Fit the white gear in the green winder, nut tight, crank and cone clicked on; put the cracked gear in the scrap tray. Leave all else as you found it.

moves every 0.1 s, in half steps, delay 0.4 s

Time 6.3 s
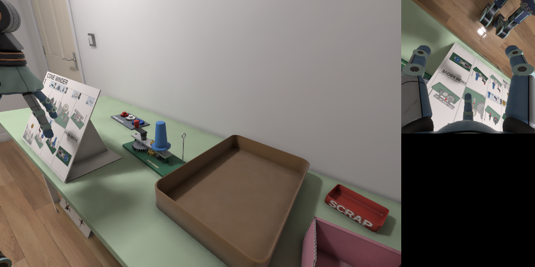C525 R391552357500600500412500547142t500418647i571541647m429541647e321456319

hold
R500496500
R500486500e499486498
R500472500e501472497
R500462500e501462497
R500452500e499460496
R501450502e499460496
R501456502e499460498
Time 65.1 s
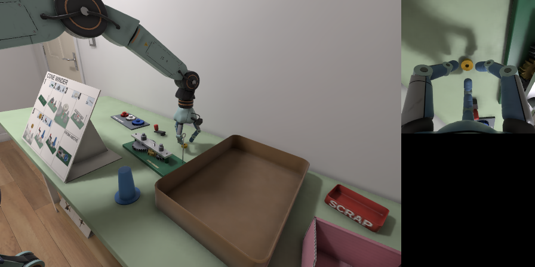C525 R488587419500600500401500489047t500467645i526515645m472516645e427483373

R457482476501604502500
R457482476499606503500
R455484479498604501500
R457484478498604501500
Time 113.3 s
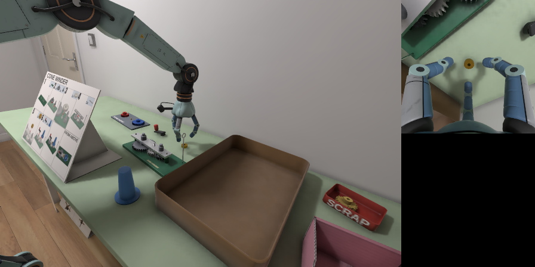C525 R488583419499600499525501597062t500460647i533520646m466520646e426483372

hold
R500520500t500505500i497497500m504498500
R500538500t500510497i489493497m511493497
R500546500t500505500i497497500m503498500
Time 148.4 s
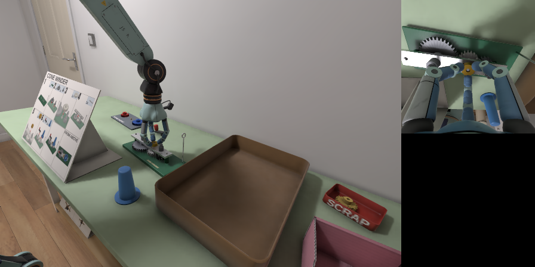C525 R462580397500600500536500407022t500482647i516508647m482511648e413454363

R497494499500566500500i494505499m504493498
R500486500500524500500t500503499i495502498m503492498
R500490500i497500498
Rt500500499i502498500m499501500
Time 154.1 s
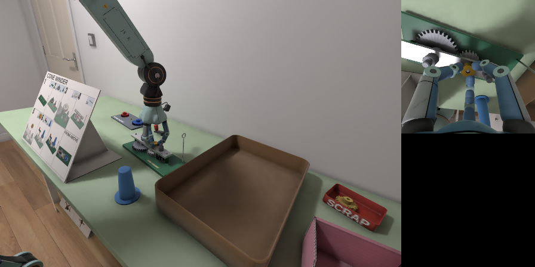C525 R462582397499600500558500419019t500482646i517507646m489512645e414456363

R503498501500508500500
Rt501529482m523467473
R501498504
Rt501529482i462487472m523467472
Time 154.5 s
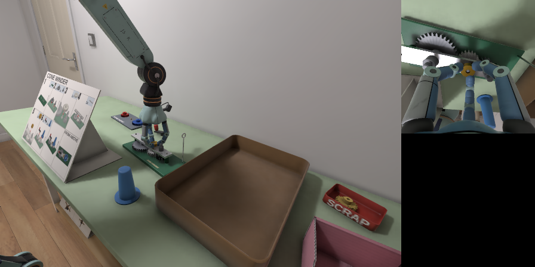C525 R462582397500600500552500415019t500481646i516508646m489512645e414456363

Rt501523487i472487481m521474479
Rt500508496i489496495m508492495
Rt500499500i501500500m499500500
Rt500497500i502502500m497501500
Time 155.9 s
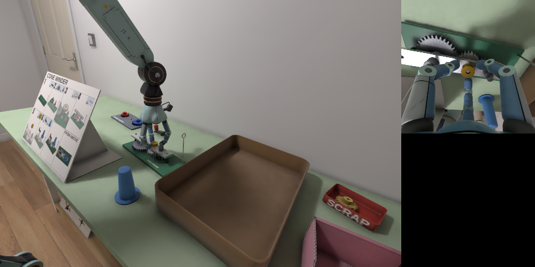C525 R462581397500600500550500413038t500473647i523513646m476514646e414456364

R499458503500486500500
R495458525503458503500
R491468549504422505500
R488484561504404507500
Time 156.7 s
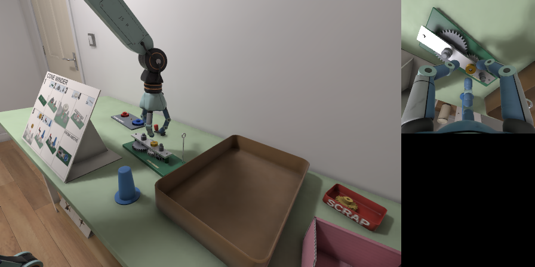C525 R461572402498600501583502444038t500473647i524513646m477514646e410452363

R486508566499396509500
R488508565496396508500
R485506564496396506500
R486508566493396504500
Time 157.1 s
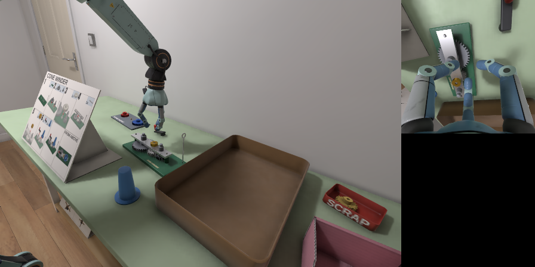C525 R458572418492600497595509529038t500473647i524513646m477514646e411459371

R485506564492398502500
R486508566492396501500
R485508564494396500500
R484512562493398498500
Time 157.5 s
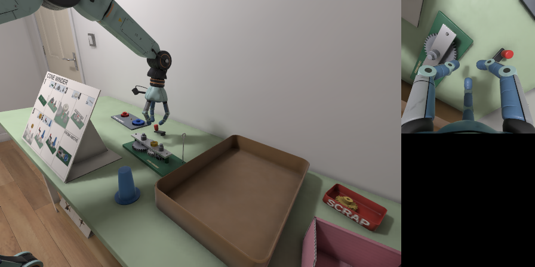C525 R454574432493599487546515588038t500473647i524513646m477514646e410470381

R484516560493402498500
R488522546495426497500
R495526529499452496500
R497518516501474497500
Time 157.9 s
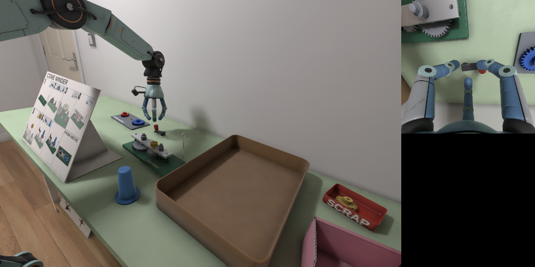C525 R451575446506598480469521593038t500473647i524513646m477514646e405481390

R497508505500490500500
R500502500
hold
hold
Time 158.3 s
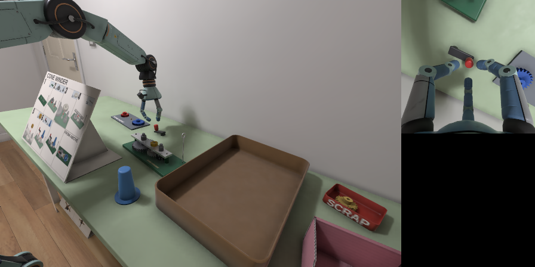C525 R449580455517597483429524566038t500473647i524513646m477514646e400487395

R504518494502500499500
R508538491
R510548491
R508542493
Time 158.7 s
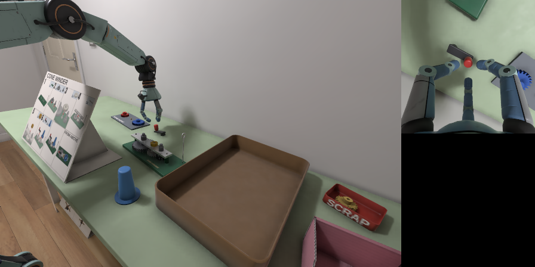C525 R449581456518597483428525565038t500473647i524513646m477514646e400487396

R503526497
hold
R500500500
hold
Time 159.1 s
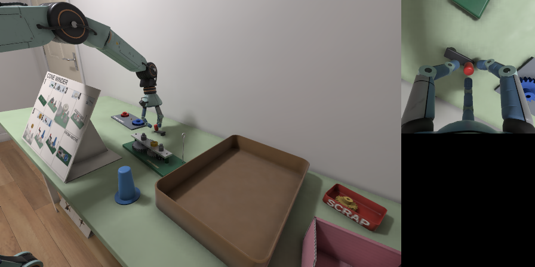C525 R451587454518597484428524565038t500473647i524513646m477514646e401490396

Rt500507499i496498500m504497500
Rt500513499i490495500m510494500
Rt500513500m510494500
Rt500511500i490495500m510494500
Rt500504500i496498500m504497500
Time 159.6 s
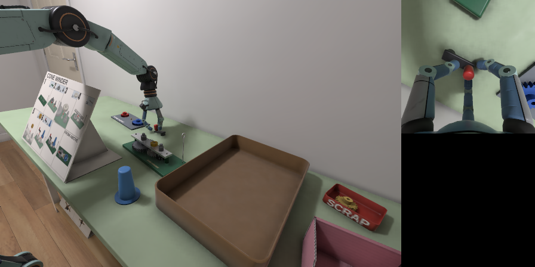C525 R451591454518597484428524565038t500473647i523513646m477514646e402492396

Rt500504498i495497498m506497497
Rt500511493i485491491m516491490
Rt500519488i476486483m524486482
Rt500520487i475486481m525485481
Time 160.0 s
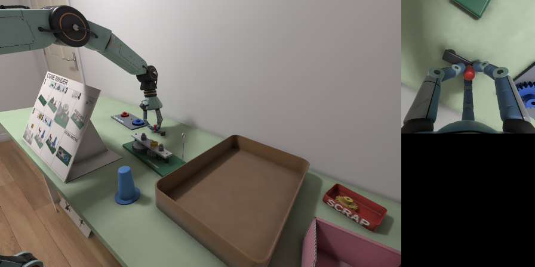C525 R451591454518597484428524565017t500485647i515509647m485509648e402492396

Rt500519488i475486482m525486482
Rt500519489m524486483
Ri476486483
hold
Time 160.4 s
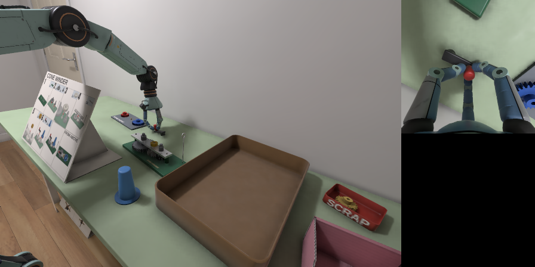C525 R451591454518597484428524565014t500487646i514508646m487508646e402492396

R500496500
R499480498
R498462492503500501500
R493446471504500505500
R485438448507500508500
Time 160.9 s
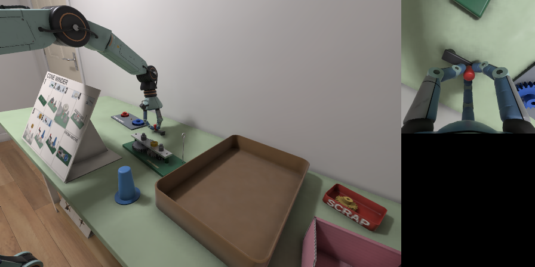C525 R451591454518597484428524565014t500487645i514508646m487507646e402492396

R481442430508500510500
R478446421508500512500
R478450419510500511500
R478452419510502511500
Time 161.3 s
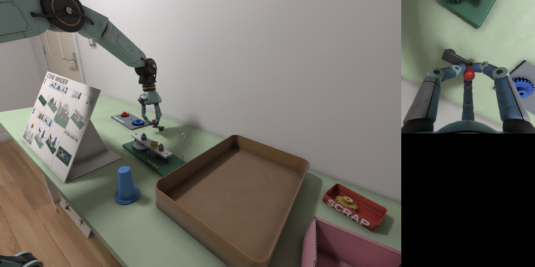C525 R450582449516598486427521565014t500487645i514508646m487507646e401483393

R478456419508502512500
R479464423508500512500
R486488444505500509500
R491508465502500506500
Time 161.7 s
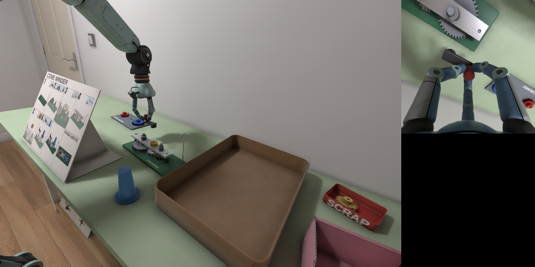C525 R446571435509599493426511566014t500487645i514508646m487507646e399459381

R497512484501500504500
R499508492
hold
hold
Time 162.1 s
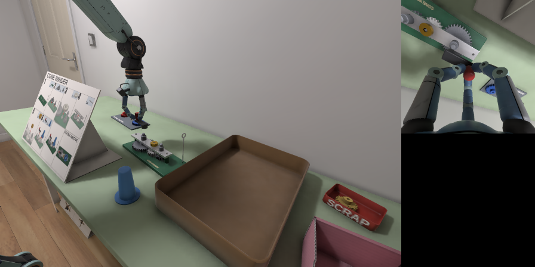C525 R441565418502600500426501567014t500487645i514508646m487507646e397446369

Rm525487483
hold
hold
R498504501501498502500
R497510499501496502500
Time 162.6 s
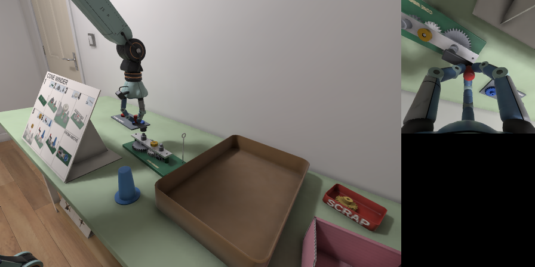C525 R441566416500600500426500567014t500487645i514508646m487507646e398446368

R499514498
R500518500
R500520500
R500518500
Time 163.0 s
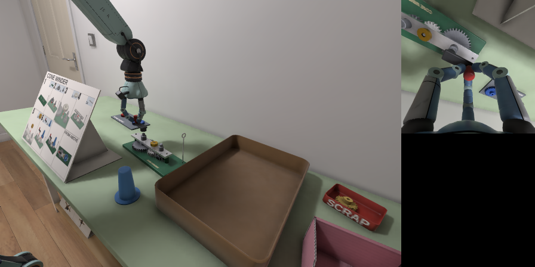C525 R441567416500600500425500567014t500487645i514508646m487508646e398446368

R500510500
hold
hold
Rt500510496i487492493m513493493
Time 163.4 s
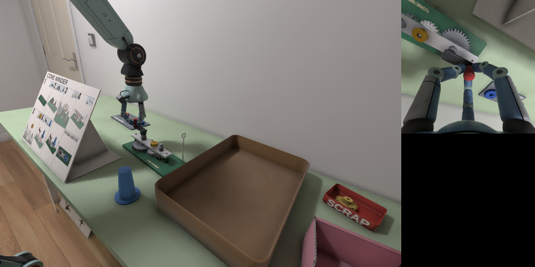C525 R441571416499600500425499566014t500487645i514508646m487508646e399448369

Rt500501500i499500500m501500500
Rt500498500i502501500m498501500
Rt500496500i503502500m497502500
Rt500488499i509504499m491505499
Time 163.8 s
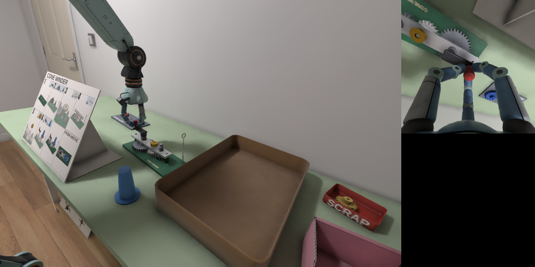C525 R441572416499600500425499566014t500487645i514508646m487508646e400449370

Rt500478500i518510499m482510499
Rt500483500i514508500m485508500
Rt500490501i508505501m491505501
hold
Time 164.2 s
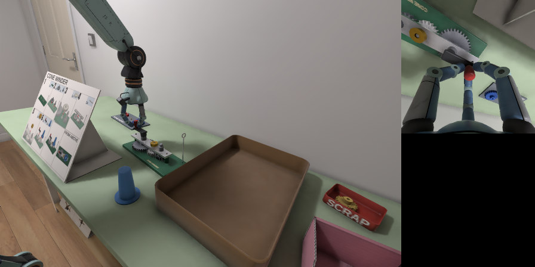C525 R441572416499600500425499566020t500483646i517510646m484509646e400449370

hold
R503500497
R511500488499504498500
R513504487
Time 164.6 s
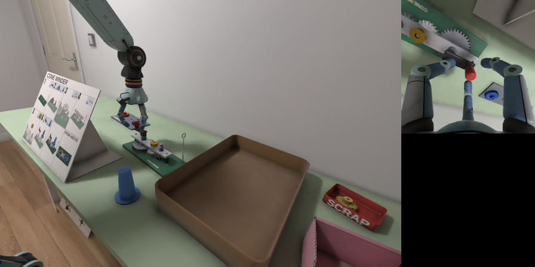C525 R441572416499600500425499566056t500464646i531518647m469518647e400449370

R506510494500502500500
R502516499
R500518500
R500522500
R498522501
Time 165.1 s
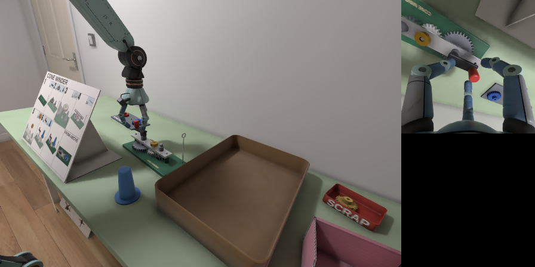C525 R442572415500600500426500567056t500464647i531518647m469518647e400449369

R498524501
Rt500498502
hold
Rt500497503
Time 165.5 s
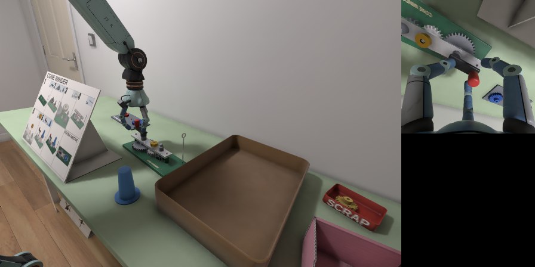C525 R443574414501600500426501567055t500465646i531518647m469518647e401450370

hold
R497510503
R497490503t500496503
R499462498
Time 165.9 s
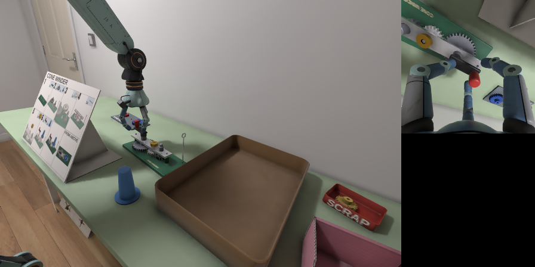C525 R443574414503600499426503567055t500466645i531518647m469518647e401450370

R504426492503502503500
R509426470503508501500t500501499
R519460437501518502500t500502499
R527488415499524503500t500502499
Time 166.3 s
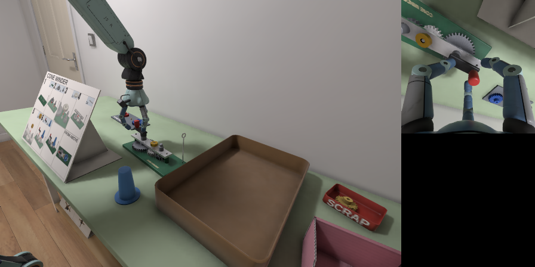C525 R442573414502600499426502567056t500463647i531518647m469518647e400449370

R531500408500526500500t500501499
R528506405500526500500
R524508406498526501500
R520510405498526501500
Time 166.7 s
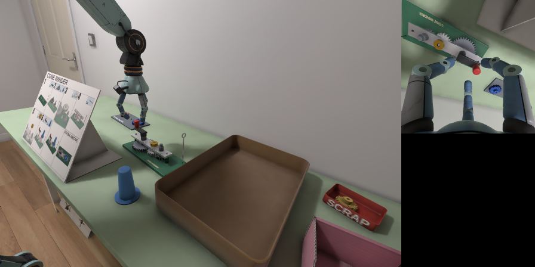C525 R445560407500600500431500572056t500463647i531518647m469518647e397441361

R515508405500528500500
R511508404499526498500
R508508403497526499500
R506508403498526501500
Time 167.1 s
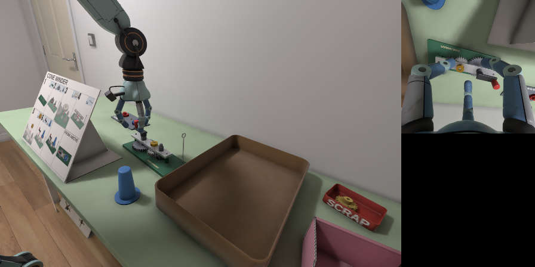C525 R451561386500600501447499585056t500464646i531518647m469518647e399438352

R503510405498526501500
R501514418498522501500
R500518443498514501500
R500516468498508501500
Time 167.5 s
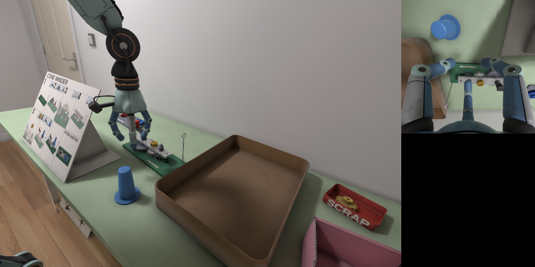C525 R454563365500600501466499594056t500464646i531518647m469518647e401435344

R501510485497504499500
hold
hold
R500500500500500500500
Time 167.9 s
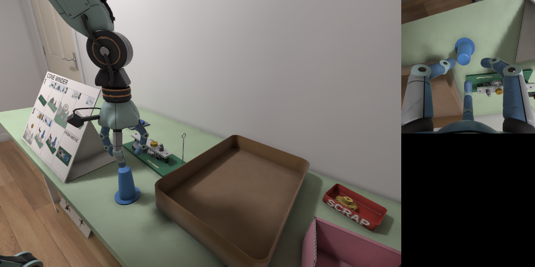C525 R455566347500600501481499598056t500464646i531518647m469518647e403434337

hold
hold
R500518500t500503500i496497499m505497499
R500540500t500512497i484491495m516491495
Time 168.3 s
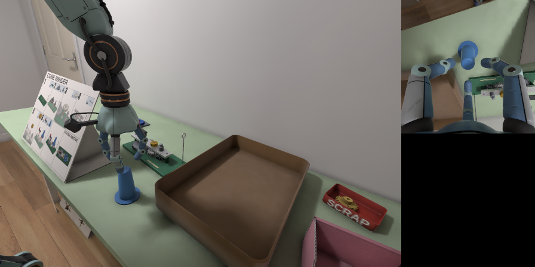C525 R455567345500600500483500599056t500464646i531518647m469518647e404435337

R500564500t500505499i493496498m507496498
R500578500t500499501i502501501m498501501
R500568500t500495502
R500548500
R499524498
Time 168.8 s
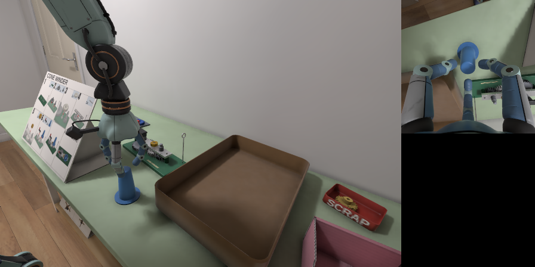C525 R455573345500600500483500599039t500471645i523513645m477513645e407437337

Rm499501500
R500500500
hold
Rt500506500i495497500m505497500
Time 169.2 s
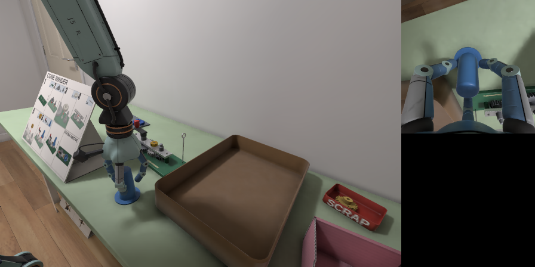C525 R455586345500600500483500598048t500467647i528516647m472516647e417445340

Rt500512500i490494500m510494500
Rt500512500i489494500m511494500
Rt500512500i489494500m511494500
Rt500508496i490495495m510494495
Rt500521488i474485483m527484483
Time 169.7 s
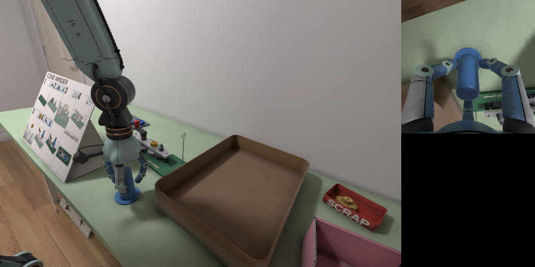C525 R455587345500600500483500599044t500470647i526515647m474515647e417446340

Rt500533478i461477467m540477466
Rt500536477i459476465m542475464
Rt500535478
hold
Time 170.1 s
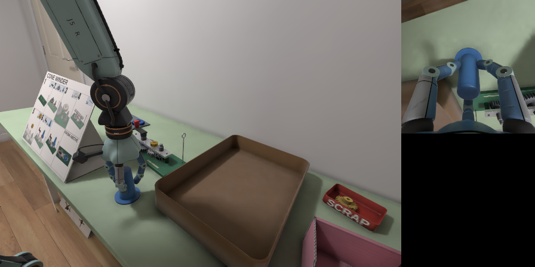C525 R455586345500600500483500599036t500475648i522513648m477514648e417446340

Ri459477466
Rt500534479
hold
R500496500
R501478504
R504458513
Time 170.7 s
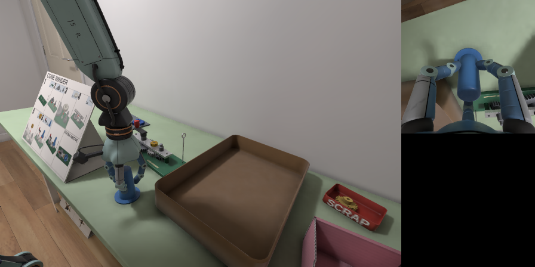C525 R455587345500600500483500599033t500476646i522512646m478513647e417446340

R513448540
R524446568
R530452585
R531458589
R531462589
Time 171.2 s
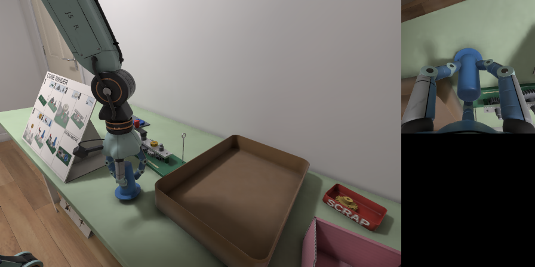C525 R455583346500600500483500599033t500476646i522512646m478513647e414443340

R532462591
R532464591
R530468587
R523490564
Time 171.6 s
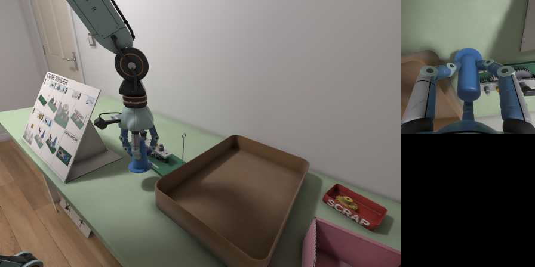C525 R461571363500600499483501599033t500476646i522512646m478513647e409441346

R516510541
R507512521
R503504510i459478466m540474465
hold
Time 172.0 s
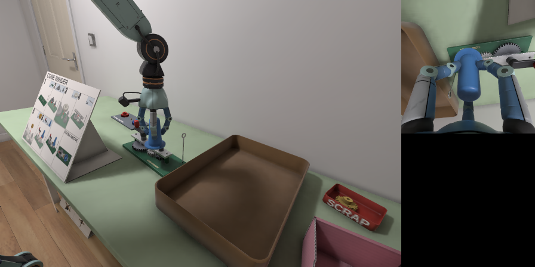C525 R468563383500600499483501598033t500476646i522512646m478513647e409444353

R500500500
hold
hold
R502506499502500499500
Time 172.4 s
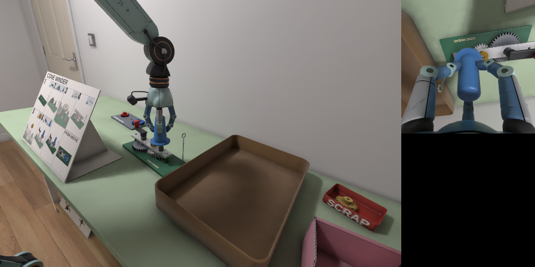C525 R470564390500600500483500598033t500476646i522512646m478513647e411448356

R503510501503500497500
R501516502
R500520500
R500524500
R500524500
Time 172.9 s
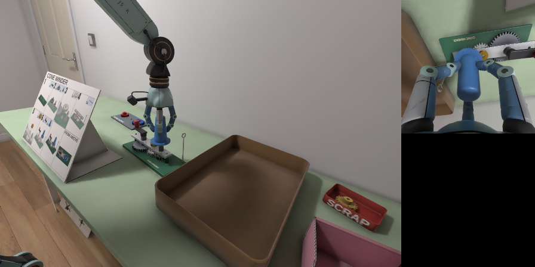C525 R470565390500600501483500598033t500476646i521513646m478513647e411448356

R500522500
R500528500
R500530500t500534479i460477468m541476466
hold
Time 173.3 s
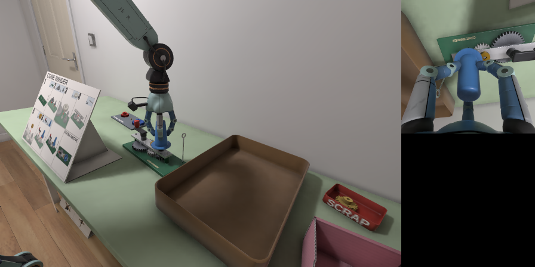C525 R470569390501600501483499598033t500476646i521513646m478513647e413450357

hold
R501518502
R501508502
R501498502
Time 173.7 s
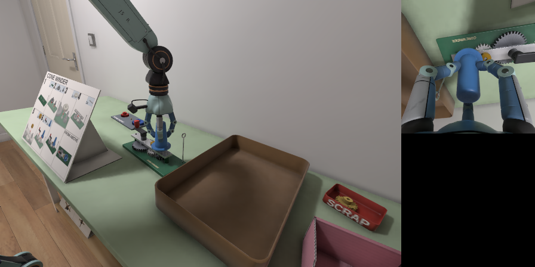C525 R470570390502600502483499598033t500477645i521513645m478513646e413450357

R501492502
R500490500
R500492500
hold
hold
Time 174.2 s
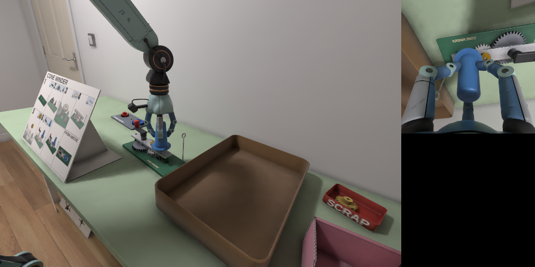C525 R470570390501600501483499599033t500477645i521512646m478513646e413450357

R500498500t500519492i476487487m524486487
R500502500t500501500i499500500m501500500
Rt500498500i502501500m498501500
R500498500t500496500i503502500m497502500
R500476500t500489500i508505500m491505500
